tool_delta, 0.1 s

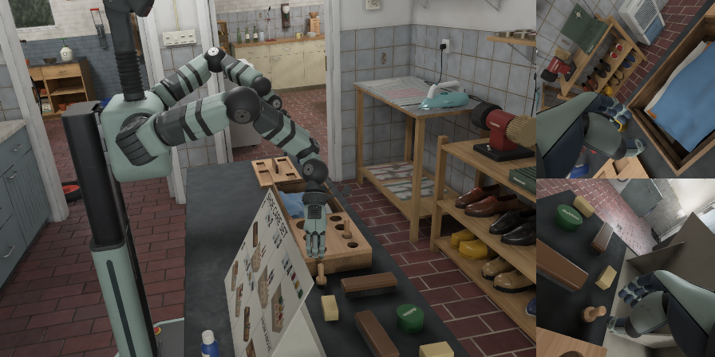R 84 613 960, -1 100 1, -16 1 -99, 33, tips 12 17 104, 18 61 105, 4 62 105, -10 62 102. L 46 546 1515, -21 98 -3, -97 -21 -15, 36, tips 13 -15 105, 18 -63 105, 4 -64 105, -11 -64 102. Base. Camera 728, -3 39 92, 100 8 0

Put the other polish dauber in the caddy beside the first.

R500500503500500500501t500500500i500500500m500500500r500500500 L500500500500500500501t500500500i500500500m500500500r500500500 B500500500
